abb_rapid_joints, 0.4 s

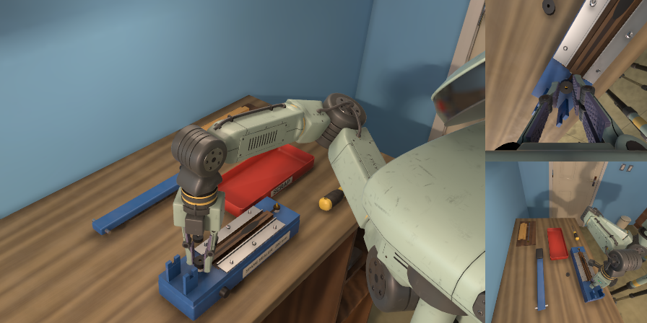R joints 25 102 -70 124 111 -99 -37, 510 237 96, 1 0 -100, -64 -77 -1, 23. Torso joints 605. Base. Camera -90 548 793, 68 -45 -57, -53 -85 4
MoveAbsJ [24.6,102.5,-70.1,123.9,111.3,-98.8,-36.8], vmax, fine, tool0;
g_MoveTo 22.6;
Set_torso [605.1];
Set_base [0.0,0.0,0.0];

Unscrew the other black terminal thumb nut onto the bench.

MoveAbsJ [24.5,101.8,-69.8,124.1,111.2,-99.2,-92.4], vmax, fine, tool0;
g_MoveTo 19.7;
Set_base [-0.1,-0.2,0.0];
